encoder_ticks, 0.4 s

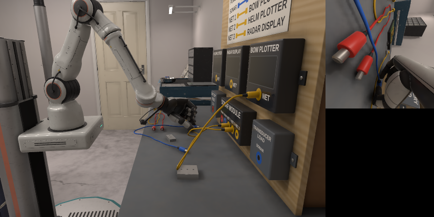R joints 14 21 131 -43 -48 -28, 649 -32 856, 77 -26 -59, 32 95 -1, 15, tips 23 41 154, 24 92 156, 9 62 106, -14 57 94, -30 56 85. Torso joints 456. Base. Camera 449 -959 1175, 5 97 -23, 100 -5 -1
2209,2287,3539,1561,1499,1735,15,23,41,154,24,92,156,9,62,106,-14,57,94,-30,56,85,456,0,0,2048

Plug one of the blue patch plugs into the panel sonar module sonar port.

2210,2288,3539,1561,1498,1736,6,24,47,154,25,84,157,9,62,106,-14,57,94,-30,56,84,456,0,0,2048
